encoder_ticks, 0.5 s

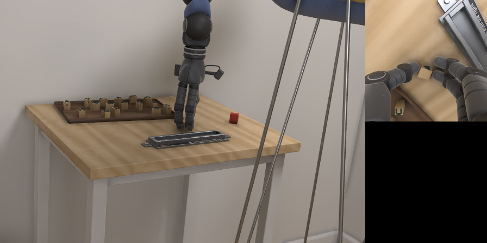R joints 67 56 -108 109 -57 -22 29, 558 -349 823, 0 3 -100, -32 95 3, 27, tips 0 -25 176, 15 24 178, -15 24 178. Torso joints 936. Base. Camera -190 944 1273, 49 -82 -29, -84 -53 9
2815,2689,819,3287,1402,1797,2374,27,0,-25,176,15,24,178,-15,24,178,936,0,0,2048

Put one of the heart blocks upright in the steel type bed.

2813,2688,819,3284,1405,1799,2370,17,0,-21,176,15,19,178,-15,19,178,936,0,0,2048
